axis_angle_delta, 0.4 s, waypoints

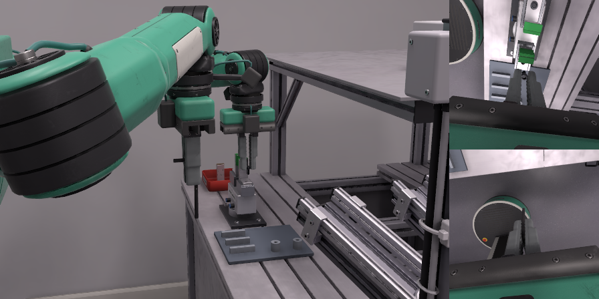R 431 -274 232, 0 -1 -100, 3 -100 1, 5. L 617 67 142, 1 -1 -100, 100 -4 1, 9. Base. Camera 289 -1053 473, 23 94 -25, 97 -24 -1

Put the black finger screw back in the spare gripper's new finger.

right position: 0.0 0.0 0.0; gripper: 0.0
left position: -0.3 0.9 -1.2; rotation: 0.40 0.78 0.48 0.9; gripper: 0.7
base: 0.0 0.0 0.0
